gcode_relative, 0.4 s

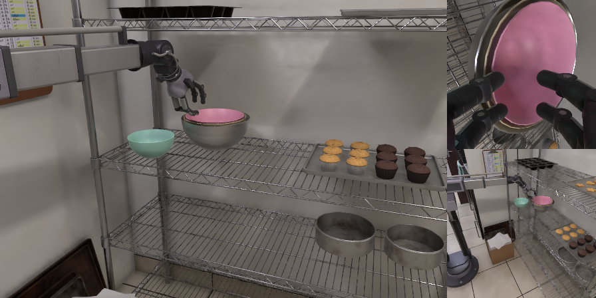R 226 940 171, 15 64 -75, 20 73 66, 30, tips 19 -23 146, 18 23 147, -18 23 147, -18 -23 147. Camera 783 -200 448, -35 88 -32, 93 37 -1

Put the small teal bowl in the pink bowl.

G91 G1 X-26.4 Y-11.8 Z1.9 A1.8 B11.0 C-10.3 S69.5
M100 (thumb) 0.0 -13.2 0.1
M100 (index) 0.0 13.2 0.2
M100 (middle) 0.0 12.6 0.1
M100 (ring) 0.0 -12.6 0.1
